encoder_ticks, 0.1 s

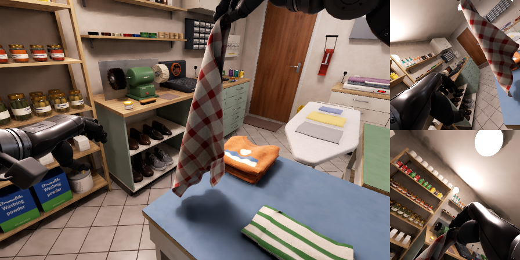R joints 152 59 -103 95 91 -36 27, 538 -237 1395, 74 33 -59, 54 24 81, 0, tips 16 38 125, 22 51 126, 3 49 126, -13 47 122, -28 49 109. L joints 101 47 -73 117 55 -50 48, 535 51 1121, 46 -33 -82, -66 48 -57, 50, tips 15 -14 124, 21 -79 125, 4 -79 125, -13 -80 121, -28 -81 110. Torso joints 229. Base. Head -20 20. Camera 134 -33 1348, 84 -32 -43, -34 -94 3
3782,2720,871,3125,3086,1643,2359,0,16,38,125,22,51,126,3,49,126,-13,47,122,-28,49,109,3199,2580,1213,3376,2675,1482,2596,50,15,-14,124,21,-79,125,4,-79,125,-13,-80,121,-28,-81,110,229,0,0,2048,1819,2276

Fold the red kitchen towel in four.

3782,2720,871,3125,3086,1643,2359,0,17,55,120,20,40,122,4,44,124,-13,47,122,-28,49,109,3199,2580,1213,3376,2675,1482,2596,50,15,-14,124,21,-78,125,4,-79,125,-13,-80,122,-28,-82,110,229,0,0,2048,1819,2278
